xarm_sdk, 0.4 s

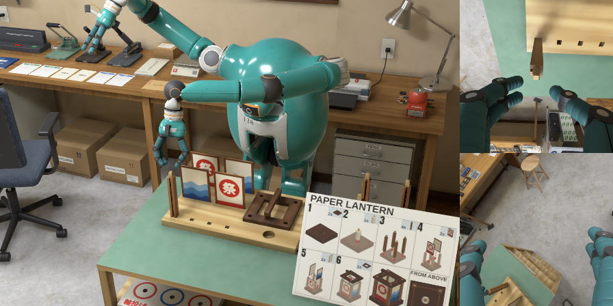R 404 -523 525, 59 -29 -75, -68 -68 -28, 126, tips 0 -75 146, 12 74 147, -12 74 147. L 550 -151 238, 28 0 -96, -4 100 -2, 33, tips 0 26 145, 12 -25 147, -12 -25 147. Base. Camera 1924 715 1221, -78 -37 -51, -41 91 -3
right.set_servo_cartesian([404.4, -522.7, 525.0, -159.7, -36.9, -57.8])
right.set_gripper_position(850)
right.move_thumb(0.0, -74.9, 145.6)
right.move_index(11.5, 73.7, 146.7)
right.move_middle(-11.5, 73.6, 146.7)
left.set_servo_cartesian([550.3, -151.0, 238.1, -179.0, 16.1, -177.1])
left.set_gripper_position(225)
left.move_thumb(0.0, 25.7, 145.1)
left.move_index(11.5, -24.7, 146.7)
left.move_middle(-11.5, -25.1, 146.5)
base.move(0.0, 0.0, 0.0)

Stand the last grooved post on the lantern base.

right.set_servo_cartesian([404.8, -522.3, 525.2, -159.7, -36.9, -57.8])
left.set_servo_cartesian([549.5, -151.2, 224.4, -178.8, 16.2, -177.1])
left.move_thumb(0.0, 24.9, 145.0)
left.move_index(11.5, -24.3, 146.6)
left.move_middle(-11.5, -25.2, 146.5)
base.move(0.0, 0.2, 0.0)
